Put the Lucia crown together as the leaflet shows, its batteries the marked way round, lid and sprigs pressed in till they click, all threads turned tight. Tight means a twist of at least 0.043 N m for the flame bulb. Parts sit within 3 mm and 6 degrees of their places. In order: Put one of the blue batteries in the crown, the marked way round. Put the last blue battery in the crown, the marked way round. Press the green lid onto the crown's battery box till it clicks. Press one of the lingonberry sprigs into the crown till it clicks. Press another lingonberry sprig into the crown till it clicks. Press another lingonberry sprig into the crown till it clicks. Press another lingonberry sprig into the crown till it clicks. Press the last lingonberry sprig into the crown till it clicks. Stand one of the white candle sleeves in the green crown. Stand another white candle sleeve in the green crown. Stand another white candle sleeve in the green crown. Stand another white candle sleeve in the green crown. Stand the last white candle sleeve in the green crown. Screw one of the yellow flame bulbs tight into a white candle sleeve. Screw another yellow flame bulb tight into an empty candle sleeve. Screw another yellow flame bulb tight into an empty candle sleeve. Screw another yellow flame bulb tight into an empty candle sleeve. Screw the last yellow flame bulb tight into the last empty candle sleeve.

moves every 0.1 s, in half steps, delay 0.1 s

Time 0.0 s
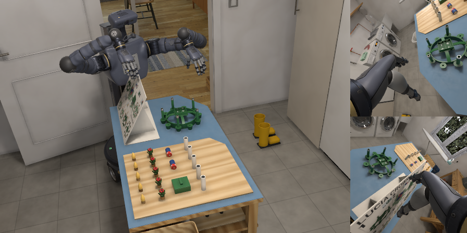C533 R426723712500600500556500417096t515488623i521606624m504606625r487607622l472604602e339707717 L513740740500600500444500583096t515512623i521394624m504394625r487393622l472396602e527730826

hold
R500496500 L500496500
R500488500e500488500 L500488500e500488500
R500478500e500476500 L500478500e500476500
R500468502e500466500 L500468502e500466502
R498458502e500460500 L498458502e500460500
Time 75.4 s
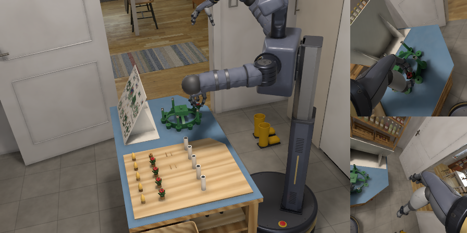C533 R530674750500600500407500536096t515488623i521606624m504606625r487607622l472604602e604657796 L517772694500600500594500466024t516471624i524432625m507433625r490458556l478459552e508698615

hold
L503514497
L505526497
L504522499
L502512500
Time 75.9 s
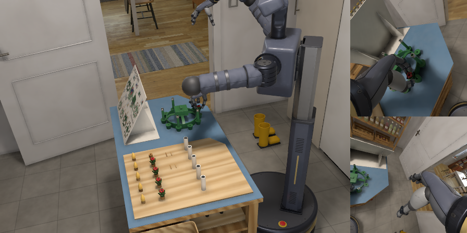C533 R530673750500600500407500536096t515488623i521606624m504606625r487607622l472604602e604657796 L517775693500600500594500466024t516471624i524432625m507433625r490458556l478459552e508700615

L500510500
L500512500
L500512498
L500514498
hold
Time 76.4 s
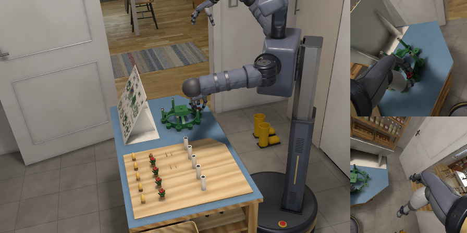C533 R530673750500600500407500536096t515488623i521606624m504606625r487607622l472604602e604657796 L517778693500600500594500466024t516471624i524432625m507433625r490458556l478459552e508702615

hold
hold
hold
hold
L500504500
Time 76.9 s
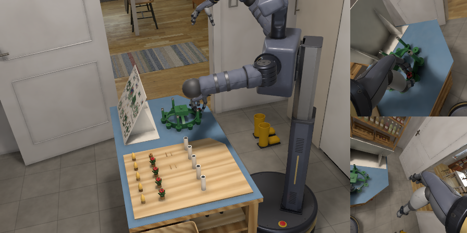C533 R530674750500600500407500536096t515488623i521606624m504606625r487607622l472604602e604657796 L517779693500600500594500466024t516471624i524432625m507433625r490458556l478459552e509703615

L500510500t503475491m499513495r500499499l500500499
L502514500
L502514500
L500516500500500500500
L500520500
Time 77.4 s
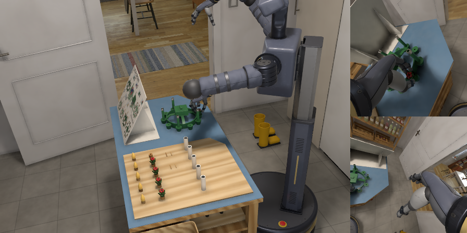C533 R530673750500600500407500536096t515488623i521606624m504606625r487607622l472604602e604657796 L517781693499600501594501466023t516471624i524433625m506433624r490457555l478459551e509704616

L500526498
L500528498
hold
L500524500
L500510498e499494504
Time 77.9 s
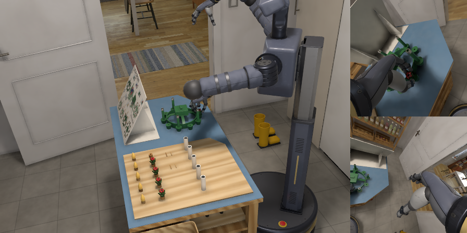C533 R531673749500600500407500536096t515488623i521606624m504606625r487607622l472604602e604657796 L517781693499600501594502466023t515471623i524433625m506434623r490457555l478459551e509705616

L500496498t502481494i498509498m500509498
L500496500t500494498i499503499m500503499
Lt500501500i500499500m500500499
Lt500502500i500498500m500498500
Lt500502500i500497500m500497500
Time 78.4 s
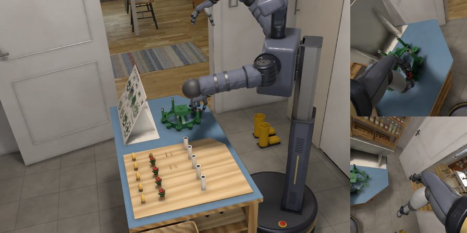C533 R530674750500600500407500536096t515488623i521606624m504606625r487607622l472604602e604657796 L517780693500600500594500466026t515474624i524432625m505433624r490457555l478459551e509703616

L500498500t500503500i500497500m500497500
Li500497500m500497500
Lt500503500i500499500r500501502l500501501
Lt500503500i500499500r500503503
Lm501499501r500500505l500501504
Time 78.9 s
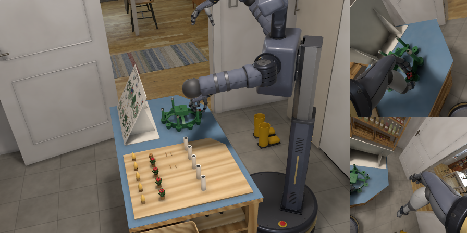C533 R530673750500600500407500536096t515488623i521606624m504606625r487607622l472604602e604657796 L517780693500600500594500466034t515477624i524428625m505428624r490458556l478459551e509703616

Li500499500m501499501r500501504l501501504
Lt500501501r500500507l501501506
Lm500499501r500501505
L500498500t500502500i499498500m500497500r500500504l501500504
L500482500m500497501r500500502
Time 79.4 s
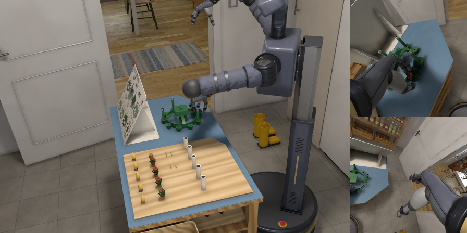C533 R530673750500600500407500536096t515488623i521606624m504606625r487607622l472604602e604657796 L517780693500600500594500466037t515479624i524427625m506428625r490460565l478461558e509703616

L500464498t500501500
L494446489500496500500
L487436476500492500500e500456469
L471434449500484500500m500501499e505452446
L457444423500478500500e514458415
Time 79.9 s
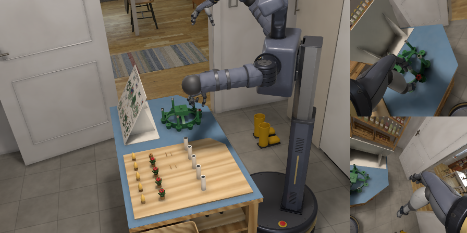C533 R530674750500600500407500536096t515488623i521606624m504606625r487607622l472604602e604657796 L514766688499600500596501472040t515481624i523425625m506425626r490460566l479461559e509694608

L447456405500474500500
L440468394500470500500
L438476393500468500500e542486399
L438482393498466498500e544488411
L436486393498462500500e546494418
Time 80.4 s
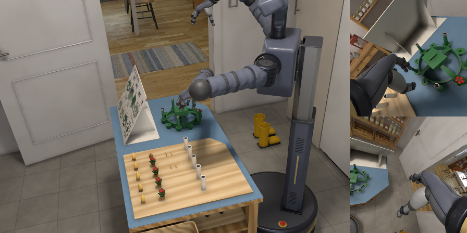C533 R530674750500600500407500536096t515488623i521606624m504606625r487607622l472604602e604657796 L499757663499600501600501497040t515481624i523425625m506426625r490460566l479461559e516689586

L436490393500460500500e546500431
L436494393500462500500e545502441
L437496391500462500500e544500448
L437500391498462500500
L438502393498462500500
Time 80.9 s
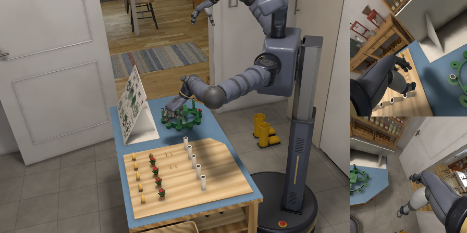C533 R530674750500600500407500536096t515488623i521606624m504606625r487607622l472604602e604657796 L480756630500600501593500536040t515481624i523425625m506426625r490460566l479461559e531689564

L438504393500464500500
L436506393500466500500
L436512393498468500500
L438518395498470502500e509504494
L448524409498476502500e503500497
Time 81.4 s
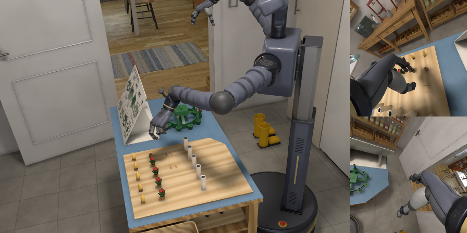C533 R530674750500600500407500536096t515488623i521606624m504606625r487607622l472604602e604657796 L463758601500600501577500564040t515481624i523425625m506426625r490460566l479461559e537691559

L458526429500484502500
L474530455500490500500
L484532475498494500500
L494528491
L498522498500498502500
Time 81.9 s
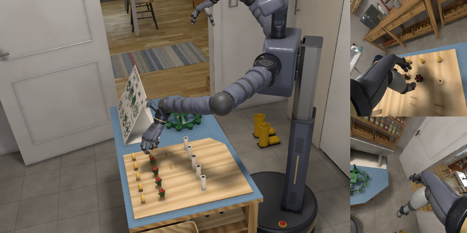C533 R530673750500600500407500536096t515488623i521606624m504606625r487607622l472604602e604657796 L456766589500600500571500570040t515481624i523425625m506426625r490460566l479461559e535693560

L500516500
L500510500
hold
hold
L502500502
hold
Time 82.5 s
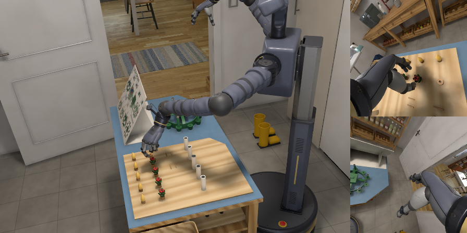C533 R530673750500600500407500536096t515488623i521606624m504606625r487607622l472604602e604657796 L456769589499600501570500571040t515481624i523425625m506426625r490460566l479461559e535693560

L500502500
L498516500498500500500
L498534500498500498500
L500546500
L500546500t500498500i500503500m500502500
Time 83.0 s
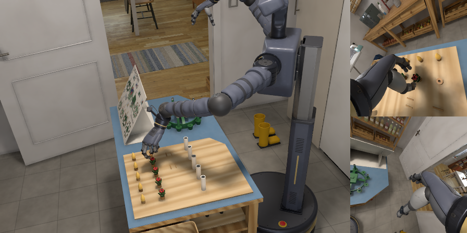C533 R530673750500600500407500536096t515488623i521606624m504606625r487607622l472604602e604657796 L456773589500600500570500571040t515481624i523425625m506426625r490460566l479461559e534694561

L500534500t500494499i500502500
L500518500t500498500i500502500
Lt500493499i500502500m500502500r500500499
Lt501487497i500506499m500506498r500500497l500500497
Lt500498500i500501500m500501500r500501500l500501500
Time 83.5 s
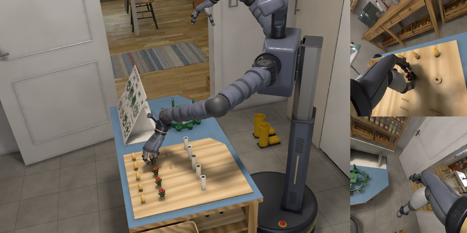C533 R530673750500600500407500536096t515488623i521606624m504606625r487607622l472604602e604657796 L456780589500600500570500571032t515475624i523429625m506429625r490460566l479461559e532697563

Lt501492498i500505499m500505499r500500499l500500499
Lt501483495i499509498m500509497r500499498l500499498
Lt502476492i499512497m499512496r500500497l501500497
Lr500500497l501499498
Lt502476492i499512497m499513496r500500497l501499498
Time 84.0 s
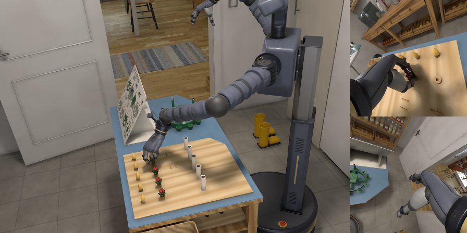C533 R530673750500600500407500536096t515488623i521606624m504606625r487607622l472604602e604657796 L456780589500600500570500571025t515471623i524431625m506431624r490459563l479460556e532697563

Ll500500498
Li498513497m500513496r500500497l500500498
Li498512497r500499497l500500498
hold
L500494500r500499498l500499498
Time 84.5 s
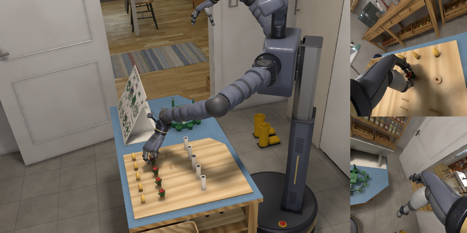C533 R530674750500600500407500536096t515488623i521606624m504606625r487607622l472604602e604657796 L456780589500600500570500571024t515471624i523432625m506431625r490459558l479460553e532697563

L500484500
L502466500500502500500e508482490
L502448502500504500500r499499499l500499499
L501428506500508500500
L502412510500512500500
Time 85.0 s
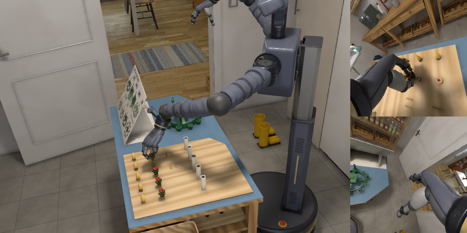C533 R530674750500600500407500536096t515488623i521606624m504606625r487607622l472604602e604657796 L456769590500600499573500569024t515471624i523432625m506431625r490458556l478458551e535693560

L507394521500518500500
L512386534500522500500
L515386550500526500500
L520392565500528498500e504472499
L525404578500530498500
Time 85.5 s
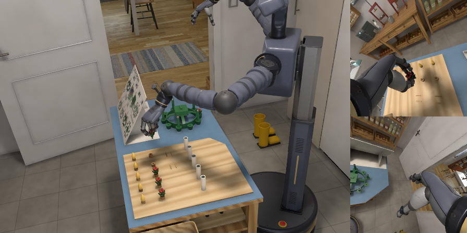C533 R530673750500600500407500536096t515488623i521606624m504606625r487607622l472604602e604657796 L459739600500600500586501552024t515471624i523432625m506431625r490458556l478458551e539687557

L528416590500534500500
L530432602500534500500
L533442607500534498500
L537454613500536498500
L536464617502538500500e467472538
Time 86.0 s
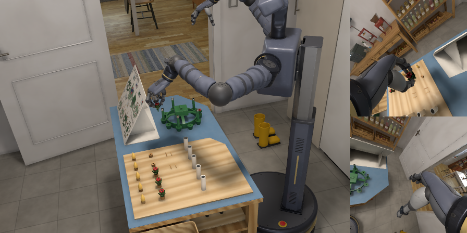C533 R530673750500600500407500536096t515488623i521606624m504606625r487607622l472604602e604657796 L468721628500600499598501521024t515471624i523432625m506431625r490458556l478458551e533681563

L536474619502538500500e465466546
L538482619500538498500
L538492621500540498500
L539502623502540500500
L538512621502538500500e463486565
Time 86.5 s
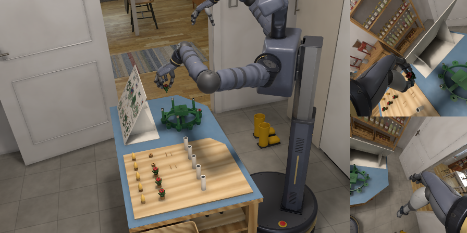C533 R530674750500600500407500536096t515488623i521606624m504606625r487607622l472604602e604657796 L479717661500600499599500485024t515471624i523432625m506431625r490458556l478458551e522675578

L538520619502538500500e464488571
L538528617502536500500e465496575
L537540613502536500500
L533554607500534500500
L530566602500532500500
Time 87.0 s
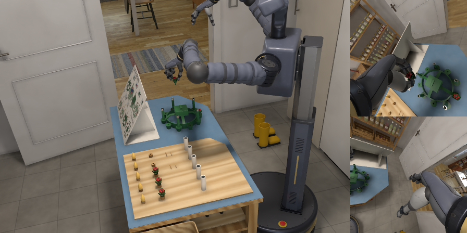C533 R530673750500600500407500536096t515488623i521606624m504606625r487607622l472604602e604657796 L489727692500600499588499452024t515471624i523432625m506431625r490458556l478458551e513675600

L528580592502532500500e477538573
L526592580502530500500e483542561
L520606563502526502500e486552550
L514614548502524502500
L508606529502520500500
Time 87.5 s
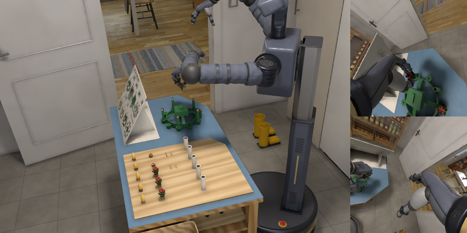C533 R530673750500600500407500536096t515488623i521606624m504606625r487607622l472604602e604657796 L495749712500600499573499432024t515471624i523432625m506431625r490458556l478458551e509684614

L505590513502514500500
L501568504500508502500
L500550500500506502500e500522502
L500534498
L500524498
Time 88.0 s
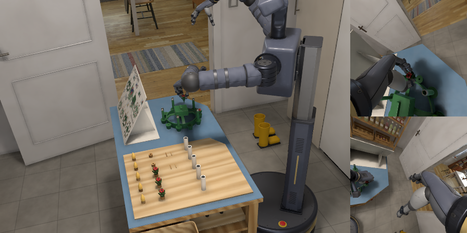C533 R530673750500600500407500536096t515488623i521606624m504606625r487607622l472604602e604657796 L496770715500600499565500424024t515471624i523432625m506431625r490458556l478458551e508697619

L500516500
L498510500
hold
hold
hold
L500510500
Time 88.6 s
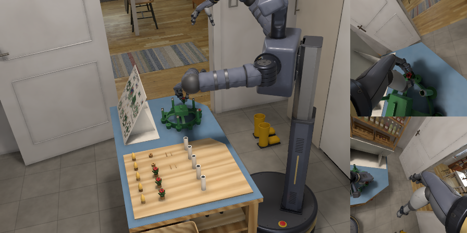C533 R530674750500600500407500536096t515488623i521606624m504606625r487607622l472604602e604657796 L496772715500600500566500424024t515471624i523432625m506431625r490458556l478458551e508699619

L498520500502500500500
L498518500
L498510500
L500508500
L502510500
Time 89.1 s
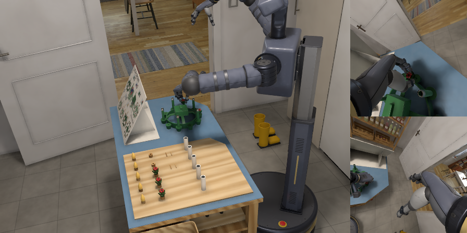C533 R530674750500600500407500536096t515488623i521606624m504606625r487607622l472604602e604657796 L496776715500600500566500424024t515471624i523432625m506431625r490458556l478458551e508702620

L502512500
L500514500
L500510500
hold
hold
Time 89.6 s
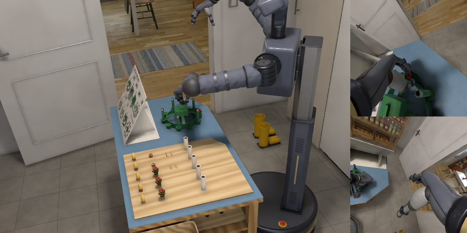C533 R530674750500600500407500536096t515488623i521606624m504606625r487607622l472604602e604657796 L496779715500600500566500424024t515471624i523432625m506431625r490458556l478458551e508704620

L500504500
L500510500
L500512500
L500512500
L500516500
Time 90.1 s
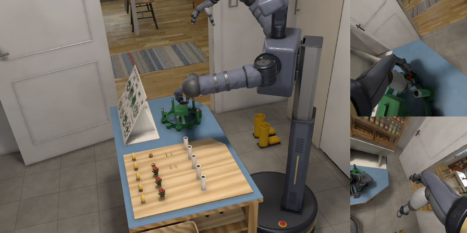C533 R530673750500600500407500536096t515488623i521606624m504606625r487607622l472604602e604657796 L496780715500600501566501424024t515471624i523432625m506432624r490458556l478458551e509704620

L500520500
L500526500
L500528498
L500528498
L500524498
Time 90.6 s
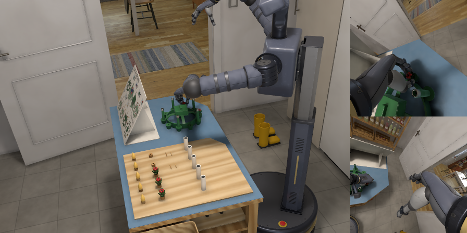C533 R531673749500600500407500536096t515488623i521606624m504606625r487607622l472604602e604657796 L496781715499600501566502425024t515472624i523433624m506433624r490458556l478458551e509706620

L500510498e499494504
L500498498t502481494i499508498m500509498r500499500
L500496500t500493498i500503499m500503499
Lt500501500i500499500m500499500r500501500
Lt500502500i500498500m500498500r500501500
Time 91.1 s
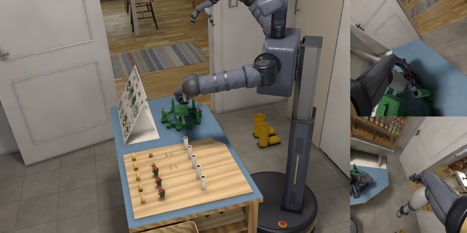C533 R530674750500600500407500536096t515488623i521606624m504606625r487607622l472604602e604657796 L496780715500600500566500425026t515473624i523432625m506432624r490457556l478458551e508704620

Lt500503500i500497500m500497500
L500498500i500497500m500497500
hold
Lt500503500m500499500r500501502l500501501
Lt500503500i500499500r500501506l501502505
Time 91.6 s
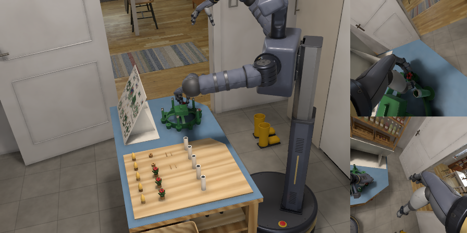C533 R530673750500600500407500536096t515488623i521606624m504606625r487607622l472604602e604657796 L496780715500600500566500424033t515476624i523429625m506428624r490459557l478458551e508704620

Lm500499501l500502504
Lt500502501i500499501l501502504
Li500499501r500500502l501502503
Lr500500502l501501503
L500498500t500501500i500498500m500499500r500500502
